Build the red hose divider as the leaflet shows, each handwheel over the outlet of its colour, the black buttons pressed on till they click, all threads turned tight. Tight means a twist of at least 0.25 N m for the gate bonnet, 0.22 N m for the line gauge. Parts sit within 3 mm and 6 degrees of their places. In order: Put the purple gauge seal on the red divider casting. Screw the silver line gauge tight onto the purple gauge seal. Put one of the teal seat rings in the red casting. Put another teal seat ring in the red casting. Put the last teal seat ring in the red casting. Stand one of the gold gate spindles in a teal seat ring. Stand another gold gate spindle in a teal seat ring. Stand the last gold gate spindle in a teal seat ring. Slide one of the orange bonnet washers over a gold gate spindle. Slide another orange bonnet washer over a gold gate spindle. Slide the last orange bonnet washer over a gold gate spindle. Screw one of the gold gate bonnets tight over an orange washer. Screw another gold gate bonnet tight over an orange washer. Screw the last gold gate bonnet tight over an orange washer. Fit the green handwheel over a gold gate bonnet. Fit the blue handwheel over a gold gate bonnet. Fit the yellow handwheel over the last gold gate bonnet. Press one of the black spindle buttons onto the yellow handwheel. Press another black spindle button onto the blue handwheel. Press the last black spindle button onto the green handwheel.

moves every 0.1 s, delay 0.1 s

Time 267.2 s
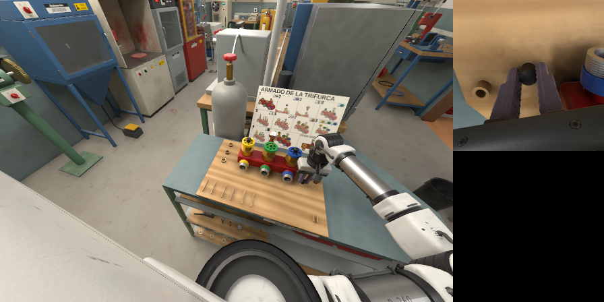C548 R586648338500600500401500516017e597587248

hold
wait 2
R500492500
R500481500
R499465501
R496453503500501500500
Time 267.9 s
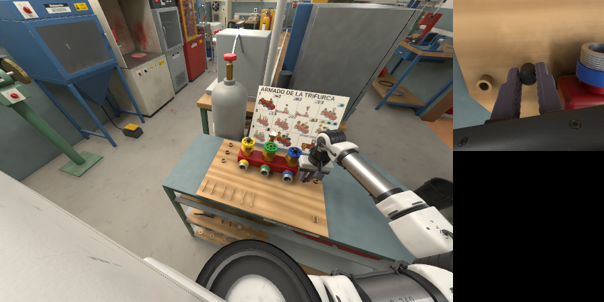C548 R585637338500600501401500516017e598583248

R490448507
R484448510499502500500
R482451513499503500500
R481456514500503500500
R476465517500503500500
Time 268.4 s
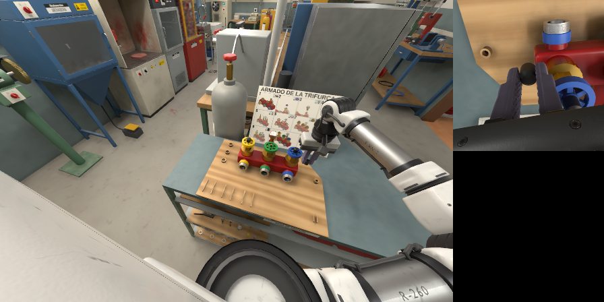C548 R578614343500600500402500519017e596569255

R469474520500504500500
R464487524500505500500
R460497526500505500500
R457503528500506500500
R458504528500506500500
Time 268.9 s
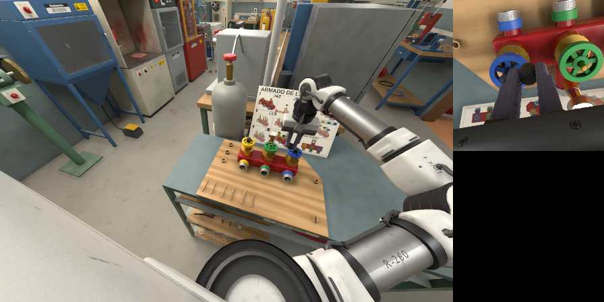C548 R558608356500600500404500528017e591564272

R466503523501505500500
R478502515
R490501507500501501500
hold
hold
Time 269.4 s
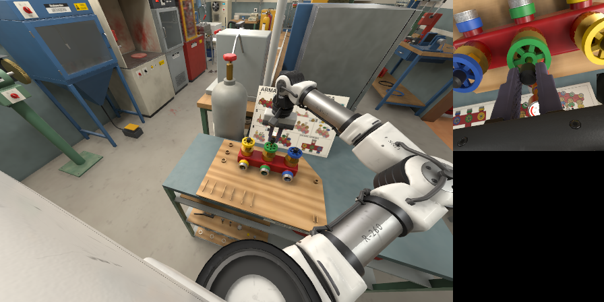C548 R548609363500600500405500532017e586563282

hold
R500505500
R499510500
R500511500
R500510500
R500510500
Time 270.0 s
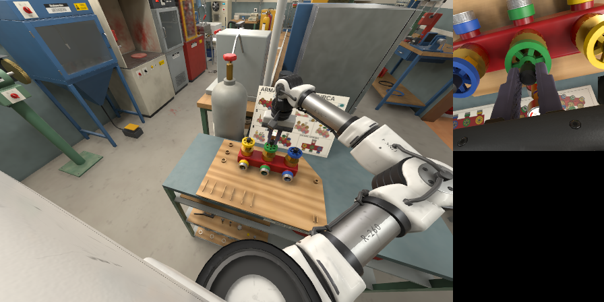C548 R548612363500600500405500532017e587565281

R500511500
R500511500
R500509500
R500512500
R500514500500500500500
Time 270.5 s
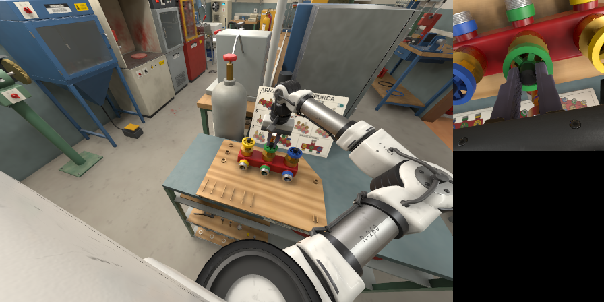C548 R548615363500600500405500532017e587567282

R500514500
hold
hold
hold
R500507500
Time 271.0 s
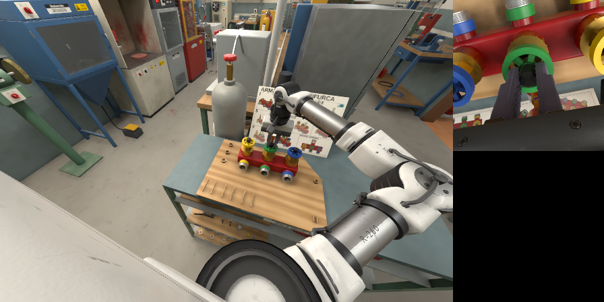C548 R548616363500600501405500532017e588567282

R500503500
R500499500
R500496500
R500495500
hold
